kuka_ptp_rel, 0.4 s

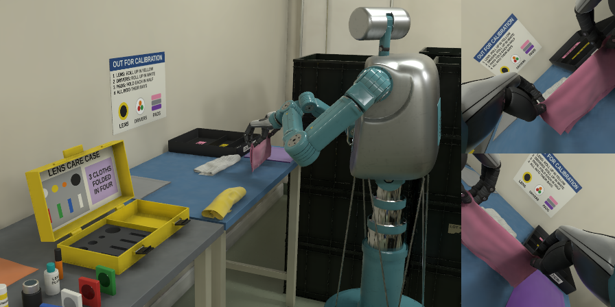R joints 34 20 -42 116 -3 -79 43, 532 -101 943, 33 2 -94, 94 7 33, 1, tips 15 41 123, 18 58 125, 4 57 125. L joints 47 25 -59 114 0 -82 60, 532 80 943, 33 -2 -94, -94 6 -33, 0, tips 17 -43 122, 22 -57 125, 4 -56 124. Torso joints 325. Base. Camera -212 2023 1462, 38 -89 -26, -92 -40 1

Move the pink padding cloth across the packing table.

R: PTP_REL {A1 -5.52, A2 1.51, A3 -1.47, A4 1.76, A5 -6.29, A6 4.62, A7 3.19}
R: GRIP(0.0)
L: PTP_REL {A1 -4.59, A2 1.20, A3 -2.14, A4 1.53, A5 -7.07, A6 2.73, A7 3.20}
